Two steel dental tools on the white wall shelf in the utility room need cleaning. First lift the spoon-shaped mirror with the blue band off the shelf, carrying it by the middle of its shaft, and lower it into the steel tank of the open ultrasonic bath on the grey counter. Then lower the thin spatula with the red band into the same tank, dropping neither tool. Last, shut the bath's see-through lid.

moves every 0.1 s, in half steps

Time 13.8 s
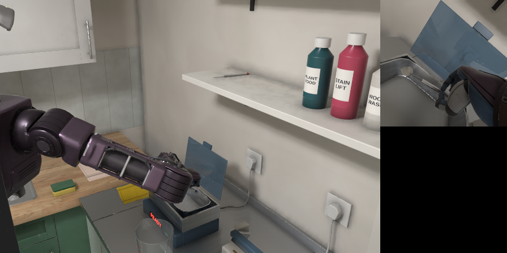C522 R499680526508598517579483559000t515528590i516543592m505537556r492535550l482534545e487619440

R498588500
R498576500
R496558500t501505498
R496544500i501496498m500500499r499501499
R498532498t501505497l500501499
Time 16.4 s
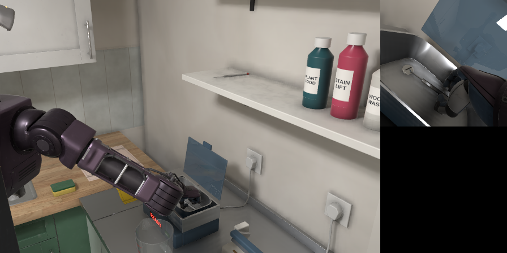C522 R499696526510598518577481561010t515524591i515555592m505537562r492534555l482533550e481630441

R496414498513480479500e532450470
R496400498515476477500
R496392498513474477500
R496392498511476477500
R496388498509480479500
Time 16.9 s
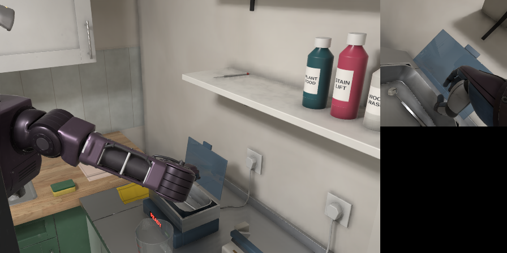C522 R499668525525591533557459572011t515523591i515556592m505537562r492534555l482533550e489615433

R496390498505484484500
R496388500501486486500
R498388500497490488500
R498386500495492488500
R496386498495492488500
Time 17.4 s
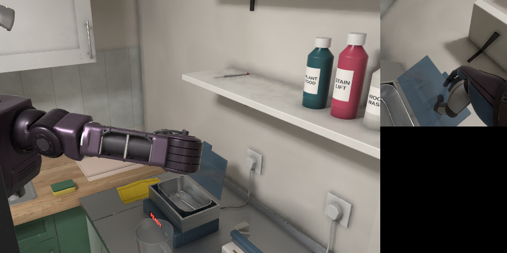C522 R498640525532588535544454577011t515523591i515556592m505537562r492534555l482533550e494594430

R496386500495492490500
R498388500493492490500
R498388500493492490500
R496386498495492490500
R496386498495494490500e491448483
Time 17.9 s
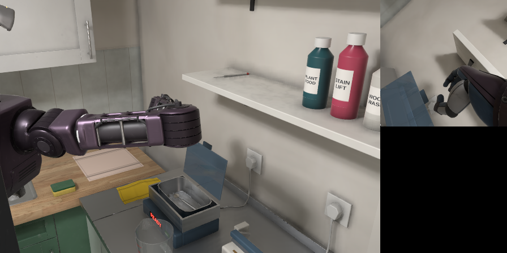C522 R498611525537587533535454582011t515523591i515556592m505537562r492534555l482533550e493575427

R496388500495494488500e491454485
R498388500495494488500e487448491
R498386502495492490500e481432491
R500388502495490490500e473422490
R506392506493488488500e469420492
